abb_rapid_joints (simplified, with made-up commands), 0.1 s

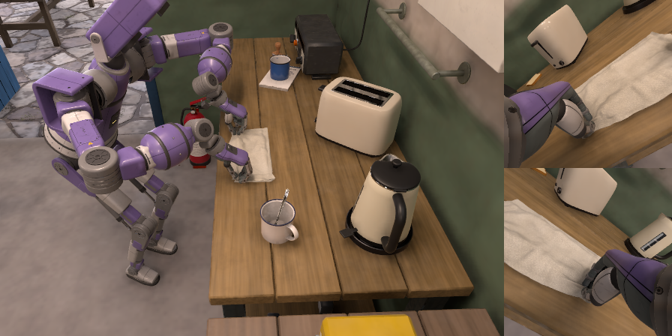R joints 117 46 -89 110 57 -62 51, 563 -101 874, 0 0 -100, 94 35 0, 2, tips 16 41 122, 21 57 124, 4 59 123, -13 58 122. L joints 127 43 -102 129 53 -92 108, 478 124 874, -2 -1 -100, -94 -34 2, 0, tips 15 -39 123, 17 -54 123, 7 -43 72, -10 -40 64. Torso joints 341. Camera 905 -933 1691, -25 71 -66, 95 32 -2
T_ROB_R: MoveAbsJ [116.5,46.0,-89.2,109.8,57.1,-62.5,50.7], v10, fine, tool0;
T_ROB_R: g_MoveTo 1.6;
T_ROB_R: Set_thumb [15.8,41.4,121.6];
T_ROB_R: Set_index [20.7,57.2,123.7];
T_ROB_R: Set_middle [4.1,58.7,123.4];
T_ROB_R: Set_ring [-12.6,57.8,121.9];
T_ROB_L: MoveAbsJ [126.9,43.2,-102.0,128.8,52.8,-91.5,108.0], v10, fine, tool0;
T_ROB_L: g_MoveTo 0.0;
T_ROB_L: Set_thumb [15.3,-38.8,122.8];
T_ROB_L: Set_index [16.5,-54.5,123.2];
T_ROB_L: Set_middle [6.5,-43.5,72.1];
T_ROB_L: Set_ring [-9.7,-40.2,63.8];
Set_torso [340.8];

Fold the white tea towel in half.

T_ROB_R: MoveAbsJ [116.2,45.3,-89.3,108.5,57.4,-62.2,50.2], v60, fine, tool0;
T_ROB_R: g_MoveTo 0.0;
T_ROB_R: Set_thumb [17.0,49.2,118.7];
T_ROB_R: Set_index [20.7,52.7,122.7];
T_ROB_R: Set_middle [4.1,57.4,123.7];
T_ROB_R: Set_ring [-12.6,57.2,121.8];
T_ROB_L: MoveAbsJ [126.6,43.6,-102.0,127.5,53.3,-90.0,106.3], v60, fine, tool0;
T_ROB_L: Set_thumb [16.2,-49.4,118.7];
T_ROB_L: Set_index [17.7,-45.6,119.6];
T_ROB_L: Set_middle [6.5,-43.5,69.1];
T_ROB_L: Set_ring [-9.8,-40.2,60.9];
